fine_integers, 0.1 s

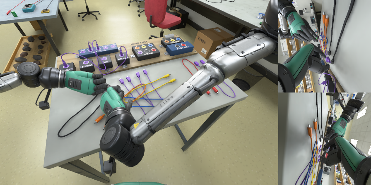R 417 51 53, 73 -38 -57, 49 87 5, 13, tips 15 27 124, 15 67 125, 6 43 74, -10 40 66, -21 39 60. L 506 142 35, 69 -46 -56, 53 85 -4, 13, tips 15 -27 124, 15 -66 125, 6 -43 74, -10 -40 66, -22 -39 60. Base. Head 0 40. Camera 162 0 400, 64 0 -77, 0 -100 0
41727,5088,5268,5745,21052,-2383,1270,1460,2732,12445,1509,6700,12508,611,4304,7435,-967,4040,6624,-2138,3886,5991,50598,14240,3463,5793,21067,-3679,1277,1494,-2699,12422,1525,-6650,12542,584,-4302,7442,-995,-4027,6600,-2164,-3950,5963,0,0,0,5,6967

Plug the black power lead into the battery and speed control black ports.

41732,5092,5260,5745,21053,-2385,1259,1456,2673,12445,1492,6663,12499,600,4323,7466,-969,4037,6591,-2117,3888,6000,51124,14358,2024,5703,21091,-3640,796,1494,-2899,12422,1525,-6449,12542,584,-4402,7442,-995,-4027,6700,-2064,-3950,5962,1,8,-4,31,6955
